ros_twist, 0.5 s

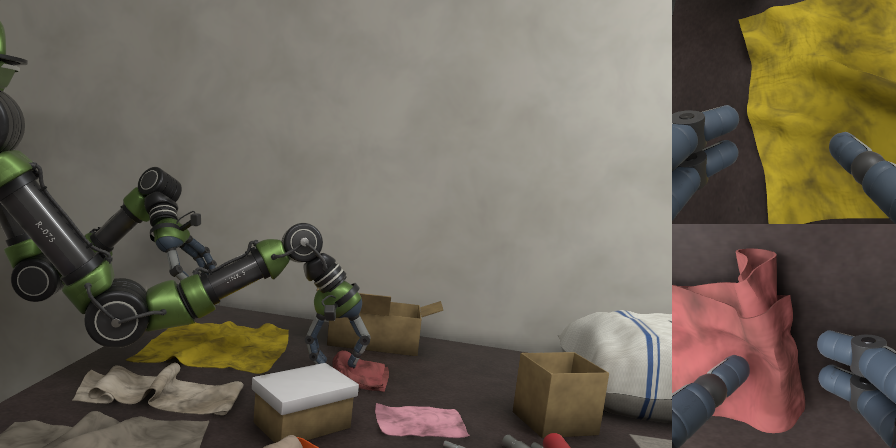R 665 -422 34, 5 -4 -100, -78 62 -7, 41, tips 0 -30 146, 12 28 147, -12 28 147. L 504 -94 121, 51 -35 -79, -72 -67 -17, 54, tips 0 36 146, 12 -35 147, -12 -35 147. Camera 80 -1264 444, 55 83 -14, 84 -54 8

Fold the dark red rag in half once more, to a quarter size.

right_twist: {linear: {x: -0.001, y: -0.040, z: 0.136}, angular: {x: -0.09, y: 0.28, z: -0.07}}
right_gripper: {position: 0.058}
right_thumb: {thumb_x: 0.000, thumb_y: -0.017, thumb_z: 0.000}
right_index: {index_x: 0.000, index_y: 0.017, index_z: 0.000}
right_middle: {middle_x: 0.000, middle_y: 0.017, middle_z: 0.000}
left_twist: {linear: {x: 0.000, y: 0.000, z: 0.000}, angular: {x: 0.00, y: 0.00, z: 0.00}}
left_gripper: {position: 0.055}
left_thumb: {thumb_x: 0.000, thumb_y: 0.000, thumb_z: 0.000}
left_index: {index_x: 0.000, index_y: 0.000, index_z: 0.000}
left_middle: {middle_x: 0.000, middle_y: 0.000, middle_z: 0.000}
